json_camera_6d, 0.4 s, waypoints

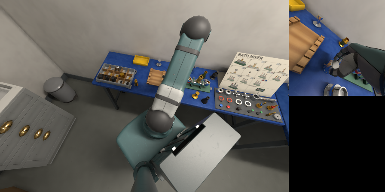R 248 -132 977, 0 47 88, 42 -80 42, 34, tips 15 21 124, 21 71 125, 4 70 125. Base. Head -38 62. Camera 856, 0 -47 -88
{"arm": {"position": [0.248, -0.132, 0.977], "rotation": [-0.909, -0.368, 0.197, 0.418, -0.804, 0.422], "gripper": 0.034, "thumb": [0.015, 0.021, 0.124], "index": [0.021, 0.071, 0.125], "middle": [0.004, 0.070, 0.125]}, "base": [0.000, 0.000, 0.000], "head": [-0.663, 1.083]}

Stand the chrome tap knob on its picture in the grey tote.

{"arm": {"position": [0.246, -0.154, 0.937], "rotation": [-0.910, -0.365, 0.195, 0.414, -0.806, 0.423], "gripper": 0.019, "thumb": [0.016, 0.033, 0.122], "index": [0.021, 0.063, 0.124], "middle": [0.004, 0.067, 0.124]}, "base": [0.000, 0.000, 0.000], "head": [-0.665, 1.083]}
